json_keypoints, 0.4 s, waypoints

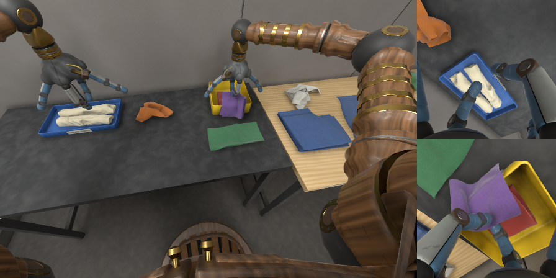R 746 -255 110, -7 0 -100, 100 -2 -7, 0, tips 0 0 172, 140 0 161, -1 18 181, -140 0 161. L 670 368 224, 0 0 -100, -98 -18 0, 31, tips 0 25 179, 144 0 159, 0 -25 179, -146 0 157. Base. Head -10 54. Camera 110 -12 650, 58 -10 -81, -17 -99 0
{"right": {"points": [754.5, -255.1, 229.4, 735.9, -254.5, 110.4, 755.8, -254.9, 109.0], "thumb": [0.0, 0.1, 172.4], "index": [139.8, 0.1, 160.7], "middle": [-1.3, 18.1, 181.3], "ring": [-140.0, -0.1, 160.9]}, "left": {"points": [670.2, 367.7, 343.6, 645.5, 363.4, 223.5, 695.3, 372.4, 223.6], "thumb": [0.0, 25.2, 178.8], "index": [144.0, -0.1, 159.4], "middle": [0.2, -24.9, 178.7], "ring": [-146.0, 0.0, 157.4]}, "base": [0.0, 0.0, 0.000], "head": [-0.172, 0.942]}

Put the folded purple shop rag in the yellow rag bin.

{"right": {"points": [820.0, -260.7, 201.5, 792.8, -259.6, 84.3, 812.6, -259.8, 81.4], "thumb": [0.0, 5.6, 168.6], "index": [140.1, 0.1, 160.5], "middle": [0.3, 9.2, 177.3], "ring": [-140.3, -0.1, 160.7]}, "left": {"points": [670.3, 368.3, 343.2, 645.6, 363.7, 223.1, 695.3, 372.7, 223.2], "thumb": [0.0, 25.2, 178.7], "index": [146.5, -0.1, 157.0], "middle": [0.4, -25.5, 178.4], "ring": [-145.4, 0.0, 158.0]}, "base": [0.0, -0.1, 0.000]}
